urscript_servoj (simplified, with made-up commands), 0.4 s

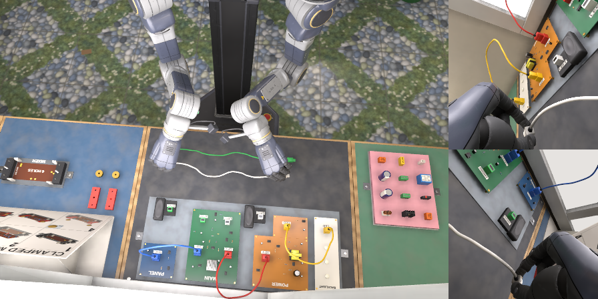R joints -38 11 15 112 -36 -95 3, 434 -175 81, -8 -42 -90, 100 -4 -6, 1, tips 16 36 124, 18 58 126, 6 45 62, -10 43 56, -22 42 51. L joints -59 3 28 108 -55 -86 25, 438 191 74, 9 56 -82, -96 -18 -22, 2, tips 15 -33 124, 16 -57 126, 7 -44 64, -10 -41 58, -22 -41 52. Torso joints 563. Base. Camera 789 63 1092, -38 -5 -92, -9 100 -1
right: servoj([-0.6561, 0.1915, 0.2617, 1.9497, -0.6229, -1.6591, 0.0606])
right: rq_move(253)
right: set_thumb([0.016, 0.036, 0.124])
right: set_index([0.018, 0.058, 0.126])
right: set_middle([0.006, 0.045, 0.062])
right: set_ring([-0.010, 0.043, 0.056])
right: set_little([-0.022, 0.042, 0.051])
left: servoj([-1.0328, 0.0497, 0.4840, 1.8893, -0.9682, -1.5041, 0.4387])
left: rq_move(249)
left: set_thumb([0.015, -0.033, 0.124])
left: set_index([0.016, -0.057, 0.126])
left: set_middle([0.007, -0.044, 0.064])
left: set_ring([-0.010, -0.041, 0.058])
left: set_little([-0.022, -0.041, 0.052])
set_torso([0.563])
set_base([0.000, 0.000, 0.0000])

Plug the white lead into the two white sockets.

right: servoj([-0.5925, 0.2668, 0.3556, 1.9851, -0.3567, -1.7335, 0.0775])
right: rq_move(255)
right: set_thumb([0.020, 0.052, 0.119])
right: set_index([0.019, 0.041, 0.119])
right: set_ring([-0.010, 0.043, 0.055])
left: servoj([-1.0291, 0.0962, 0.4863, 1.8647, -0.9980, -1.5259, 0.7092])
left: rq_move(255)
left: set_thumb([0.016, -0.041, 0.122])
left: set_index([0.017, -0.050, 0.123])
left: set_ring([-0.010, -0.042, 0.058])
left: set_little([-0.021, -0.040, 0.053])
set_base([0.000, 0.000, 0.0001])
